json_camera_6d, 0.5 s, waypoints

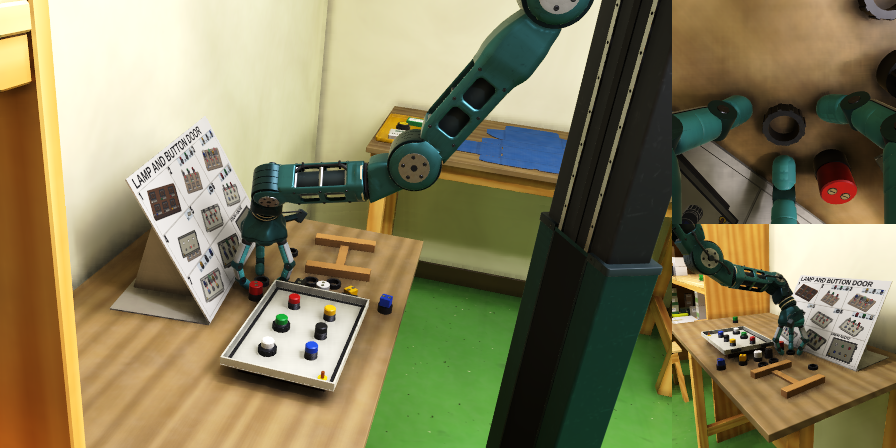R -153 109 1367, -9 91 41, 18 42 -89, 52, tips 0 -34 152, 30 17 152, -30 17 153. Base. Camera 696, 9 -90 -42
{"arm": {"position": [-0.153, 0.109, 1.367], "rotation": [0.980, 0.011, 0.200, 0.176, 0.423, -0.889], "gripper": 0.052, "thumb": [0.000, -0.034, 0.152], "index": [0.030, 0.017, 0.152], "middle": [-0.030, 0.017, 0.153]}, "base": [0.000, 0.000, 0.000]}

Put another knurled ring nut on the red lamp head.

{"arm": {"position": [-0.153, 0.109, 1.367], "rotation": [0.980, 0.011, 0.200, 0.176, 0.423, -0.889], "gripper": 0.027, "thumb": [0.000, -0.021, 0.152], "index": [0.019, 0.011, 0.152], "middle": [-0.017, 0.010, 0.153]}, "base": [0.000, 0.000, 0.000]}
